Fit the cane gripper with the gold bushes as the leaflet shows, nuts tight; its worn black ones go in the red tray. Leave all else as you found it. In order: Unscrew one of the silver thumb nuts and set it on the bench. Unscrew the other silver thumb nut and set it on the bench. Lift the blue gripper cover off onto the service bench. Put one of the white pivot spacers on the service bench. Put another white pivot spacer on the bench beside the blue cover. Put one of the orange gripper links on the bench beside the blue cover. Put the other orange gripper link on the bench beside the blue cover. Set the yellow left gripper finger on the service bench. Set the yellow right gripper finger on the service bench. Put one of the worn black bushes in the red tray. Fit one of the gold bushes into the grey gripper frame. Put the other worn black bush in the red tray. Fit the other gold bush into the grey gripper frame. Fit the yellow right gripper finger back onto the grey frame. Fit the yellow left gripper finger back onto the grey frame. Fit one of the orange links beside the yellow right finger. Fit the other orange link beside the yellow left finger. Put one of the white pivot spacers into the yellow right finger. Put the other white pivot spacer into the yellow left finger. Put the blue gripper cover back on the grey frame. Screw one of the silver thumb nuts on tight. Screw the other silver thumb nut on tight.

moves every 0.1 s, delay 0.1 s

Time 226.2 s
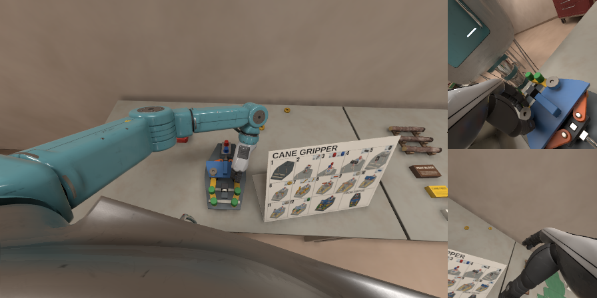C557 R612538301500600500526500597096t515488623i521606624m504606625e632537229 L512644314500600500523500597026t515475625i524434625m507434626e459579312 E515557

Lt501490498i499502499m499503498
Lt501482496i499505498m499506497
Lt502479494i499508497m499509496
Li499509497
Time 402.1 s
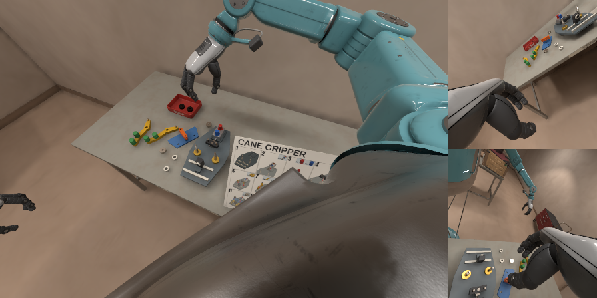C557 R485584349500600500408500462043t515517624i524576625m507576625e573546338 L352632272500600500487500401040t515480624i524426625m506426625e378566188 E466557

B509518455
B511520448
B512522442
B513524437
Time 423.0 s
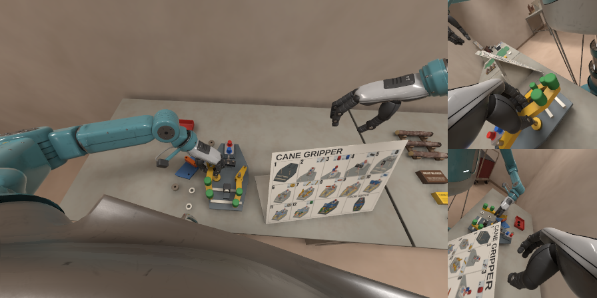C557 R579584319500600500411500545043t515517624i524576625m507576625e627546245 L489636310499600493400499507014t514467624i524438626m506438625e398581297 E516557

L503509499
hold
L500502500
L500500500
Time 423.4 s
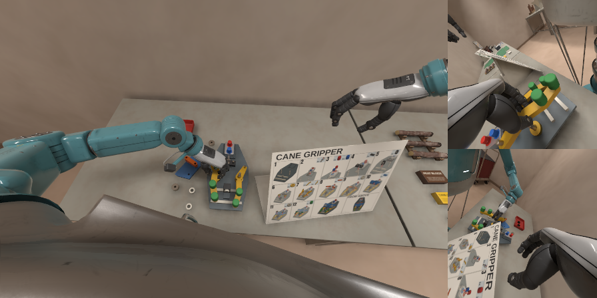C557 R579584319500600500411500545043t515517624i524576625m507576625e627546245 L492640310500600493400500507014t514467624i524438626m506438625e400584297 E516557

Lt506467485
hold
L500499500498499501500
L500500500496499501500
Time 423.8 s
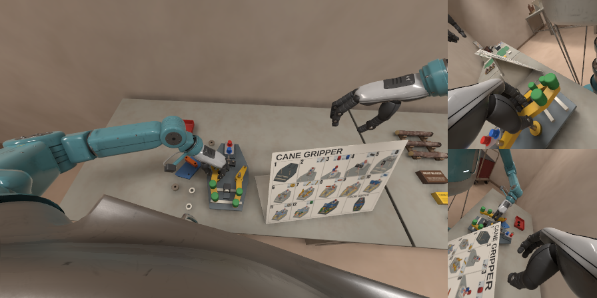C557 R579584319500600500411500545043t515517624i524576625m507576625e627546245 L492640310500600493400500507014t515467624i524438626m506439625e400584296 E516557

L501501501495500501500
L501504500
L500507500
L499508499
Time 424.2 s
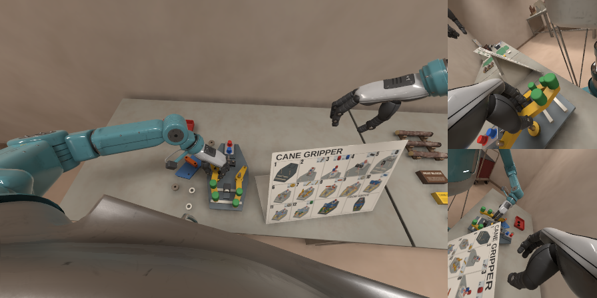C557 R579584319500600500411500545043t515517624i524576625m507576625e627546245 L492640310498599488400499507014t515467624i524438626m506439625e402584297 E516557

L500508500
L500509500
L500509500
L500509500
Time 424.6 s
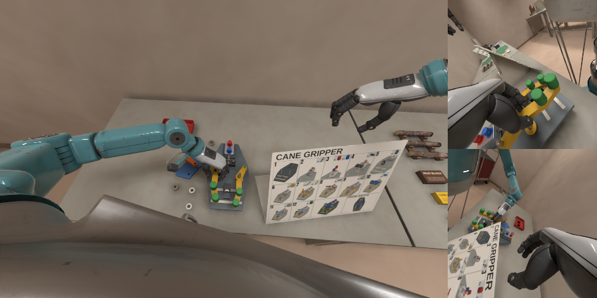C557 R579584319500600500411500545043t515517624i524576625m507576625e627546245 L492644310498599488400499507014t515467624i524438626m506439625e402585296 E516557

L500507500
L500505499
L500503499
L500503501
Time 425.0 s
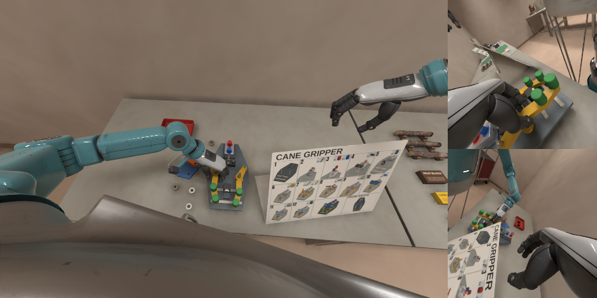C557 R579584319500600500411500545043t515517624i524576625m507576625e627546245 L492647310498599488400499507014t515467624i524438626m506439625e403587296 E516557

L500505501
L500508500
L500510500e501501500
L500511500e502502500
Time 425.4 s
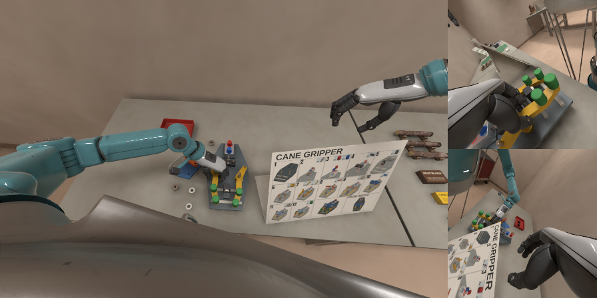C557 R579584319500600500411500545043t515517624i524576625m507576625e627546245 L492650310498599488400499507014t515467624i524438626m506439625e403587295 E516557

L500510500t506467484i496519492m499513494e502503499
L500508500e501502499
L500505500
hold
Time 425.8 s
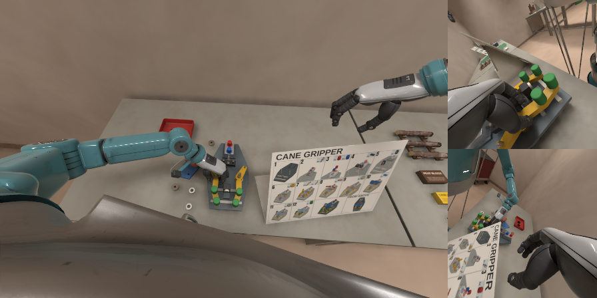C557 R579584319500600500411500545043t515517624i524576625m507576625e627546245 L492654310498599488400499507014t515467624i523437626m506439625e404588295 E516557

hold
hold
L499500500500499500500t503483494i499511496m500507497
Lt500500501i500501500m500501500
L500500500500499500500t500501500i500499500m500499500
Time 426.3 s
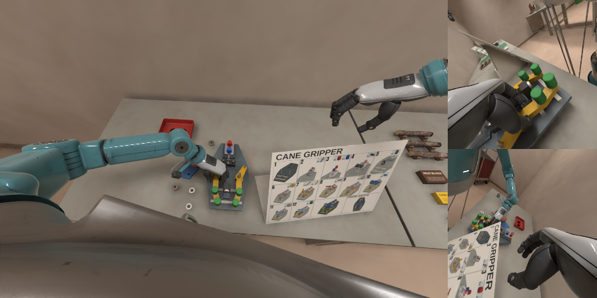C557 R579584319500600500411500545043t515517624i524576625m507576625e627546245 L492655310499599488400499506015t516467624i523437626m506438625e404589295 E516557

L500498500t500501500i500498500m500499500
L500490500t501501499i500498500m500498500
L500480500500501500500t501502500i500497500m500498500
L499468501500500500500t500508500i500494500m500492500
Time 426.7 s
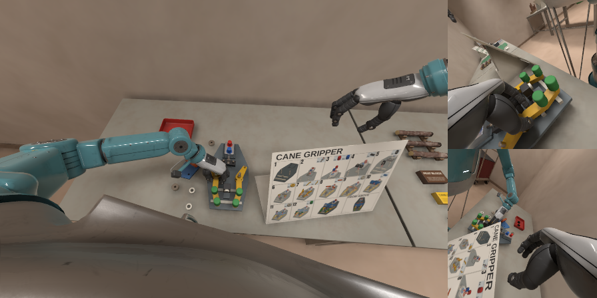C557 R579584319500600500411500545043t515517624i524576625m507576625e627546245 L492652310499599488400499506020t516470624i523434626m506436625e404588295 E516557

L497461503500498500500i500495500m500494500
L491468508501490500500t499505500
L483480514502482500500i500500499
L474494521503474500500m501500500
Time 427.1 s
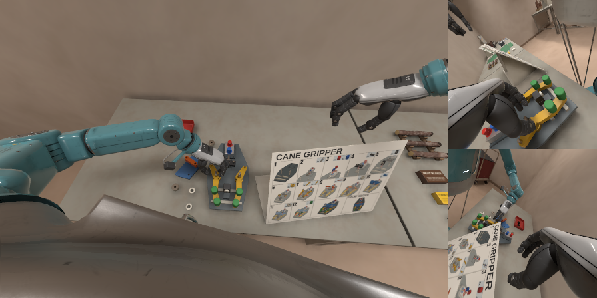C557 R579584319500600500411500545043t515517624i524576625m507576625e627546245 L490639311499599489400499500032t515477625i523429626m506430625e399583297 E516557

L469504527504467500500
L467514528504465501500
L467520528503465502500i501500500
L469522527503467502500
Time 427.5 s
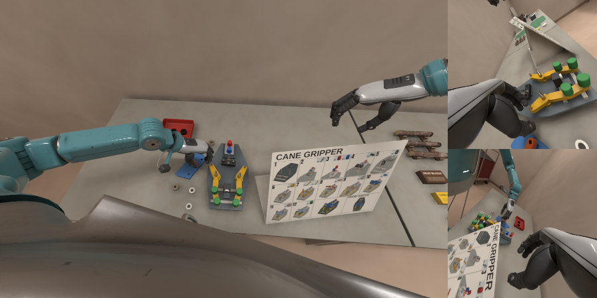C557 R579584319500600500411500545043t515517624i524576625m507576625e627547245 L476641323502600495412500452032t515477625i523430625m507430625e389579289 E516557

L473521525504470502500
L479516519503476502500
L485512513502483502500
L491508507501490502500
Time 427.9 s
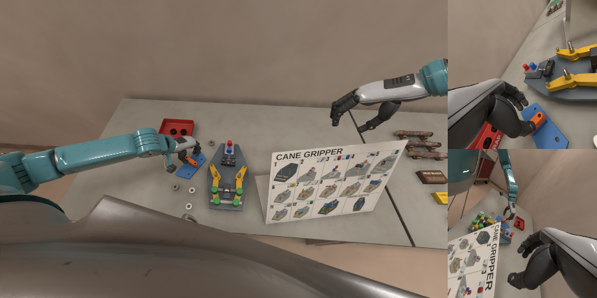C557 R579584319500600500411500545043t515517624i524576625m507576625e627546245 L467648332501600499435500424032t515477625i524430625m507430625e387582282 E516557

L495505504501494501500
L498502502
hold
hold
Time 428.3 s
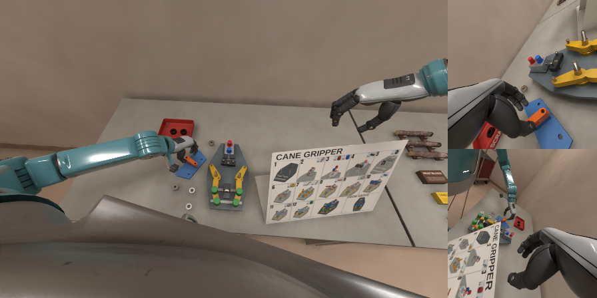C557 R579584319500600500411500545043t515517624i524576625m507576625e627546245 L464650334500600500444500417032t515477625i524430625m507430625e388584280 E516557

L500508500500501500500t500498500i500502500m500502500
L500516500500502500500t501492499i499502500m500503500
L500518500499503500500t500498500i500501500m500502500
L501516500t500492498i499503499m500504499
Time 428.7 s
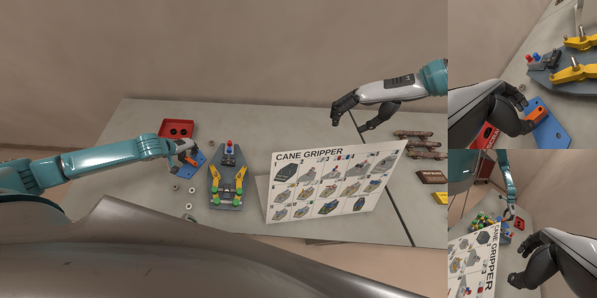C557 R579584319500600500411500545043t515517624i524576625m507576625e627546245 L464654334500600500443500418028t515475624i524431625m507431625e388585280 E516557

L501512500t500502500i500500501m500499500
L500509500m500499500
Li500499501
hold
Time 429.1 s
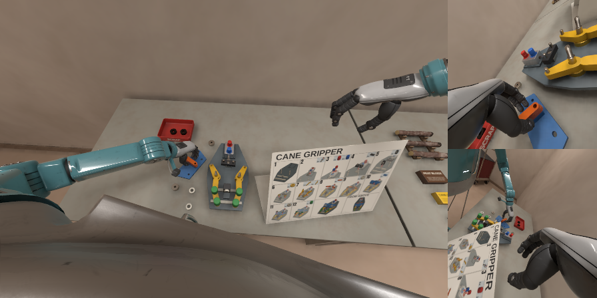C557 R579584319500600500411500545043t515517624i524576625m507576625e627546245 L464659334500600499441500419026t515473624i524432626m507432625e390588280 E516557

L500500500
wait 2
Lt500495500i500507499m500504500
hold
Lm500504500
Lt500497500i500504500m500504500
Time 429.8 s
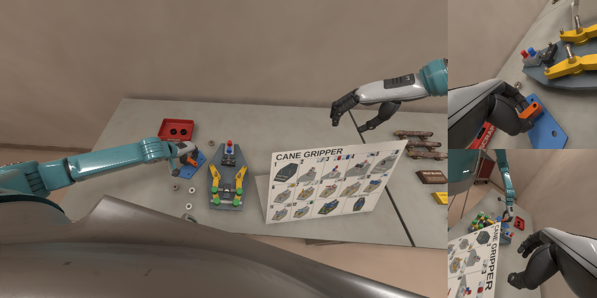C557 R579584319500600500411500545043t515517624i524576625m507576625e627546245 L464659334500600499441500419019t516470624i523438625m507435625e390588280 E516557

Lt500497500i500504500m500504500
Lt500497500i500504500m500504500
Lt500501500i500499500m500505500
Lt500497499i500501499m500501499
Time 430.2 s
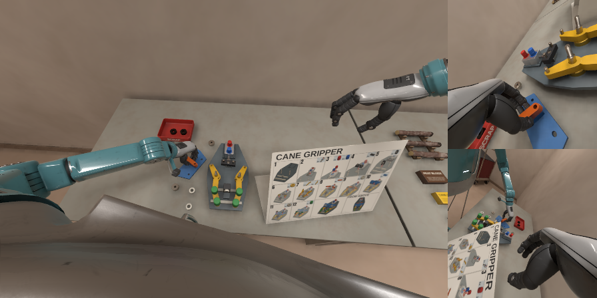C557 R579584319500600500411500545043t515517624i524576625m507576625e627546245 L464659334500600499441500419015t515469624i524440625m507439625e390588280 E516557

Lt500492498i499504499m499502499
Lt501486496i499506498m499503498
L500496500i499506498m499505498
L501487500t501487496i499507498m500506498
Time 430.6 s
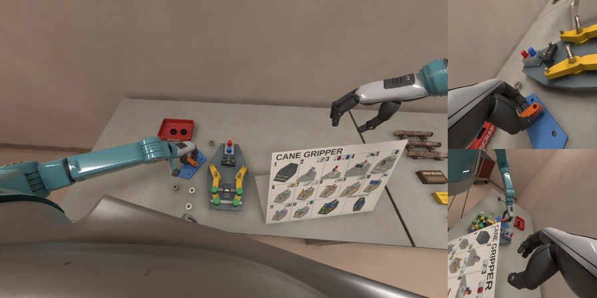C557 R579584319500600500411500545043t515517624i524576625m507576625e627546245 L464659334500600499441500419013t515468624i524440625m506439625e390588280 E516557

L507477499501499500500
L518470497500498500500
L530467495500497501500
L541468494500496501500e525515515
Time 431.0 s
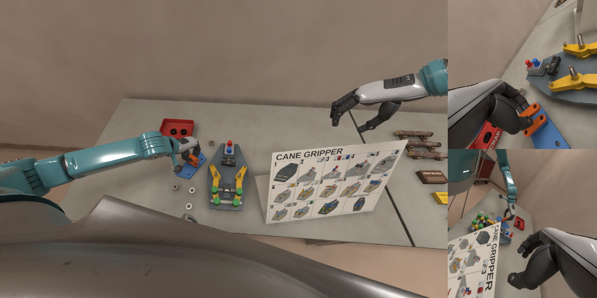C557 R579584319500600500411500545043t515517624i524576625m507576625e627546245 L469649334500600500443500418012t515468624i524441625m506440625e390587281 E516557

L549474492500495500500e536522516
L553483491500495500500
L556490491500495500500
L557494491500495500500
